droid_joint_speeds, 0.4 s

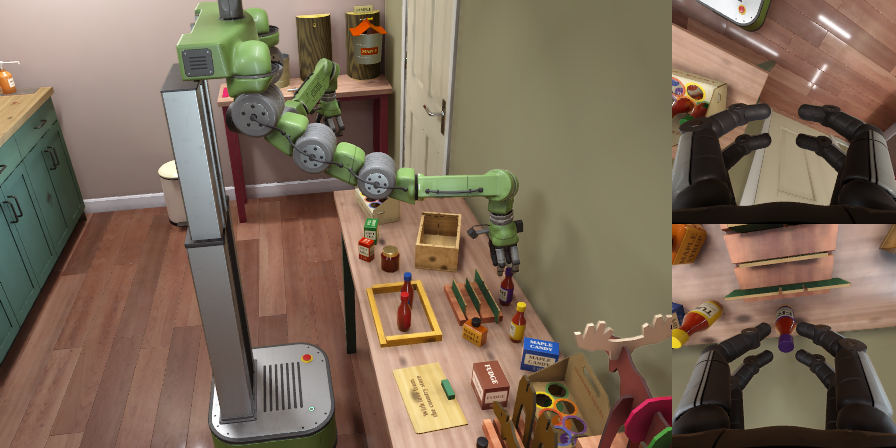R joints 12 52 0 40 151 100 52, 703 -323 955, 16 -1 -99, 8 100 0, 27, tips 19 -22 147, 18 22 146, -18 22 146, -18 -22 146. L joints 52 -29 87 55 121 147 4, 311 495 1032, 0 0 -100, -43 90 0, 26, tips 19 21 131, 18 -21 130, -18 -22 130, -18 22 131. Torso joints 823. Base. Camera 141 -1536 1879, 7 85 -52, 99 -11 -4

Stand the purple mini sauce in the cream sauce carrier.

[-0.01, -0.01, 0.00, 0.01, 0.00, 0.00, 0.00, 0.78, 0.000, 0.000, 0.000, 0.000, 0.000, 0.000, 0.000, 0.000, 0.000, 0.000, 0.000, 0.000, 0.00, 0.00, 0.00, 0.00, 0.00, 0.00, 0.00, 0.79, 0.000, 0.000, 0.000, 0.000, 0.000, 0.000, 0.000, 0.000, 0.000, 0.000, 0.000, 0.000, 0.000, 0.000, 0.000, 0.000]
